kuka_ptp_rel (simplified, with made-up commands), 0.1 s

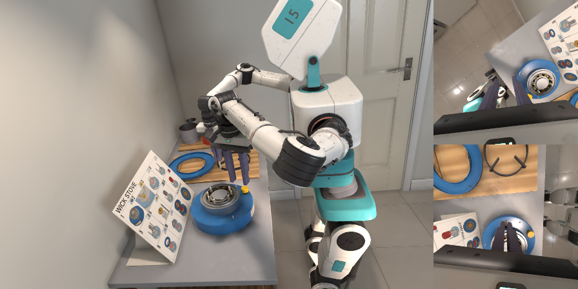R joints 108 18 -103 88 -73 84 -13, 473 -55 199, 0 -1 -100, -98 17 0, 7. L joints 138 64 -111 123 120 -98 -55, 330 270 307, -1 0 -100, 92 -38 0, 37. Torso joints 397. Base. Camera 182 1012 829, 23 -86 -45, -97 -17 -18

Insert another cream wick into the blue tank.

R: PTP_REL {A1 -0.82, A2 -4.16, A3 0.36, A4 -3.82, A5 0.03, A6 0.07, A7 0.47}
R: GRIP(6.2)
L: PTP_REL {A1 0.00, A2 -0.09, A3 0.01, A4 -0.01, A5 0.03, A6 0.02, A7 0.06}
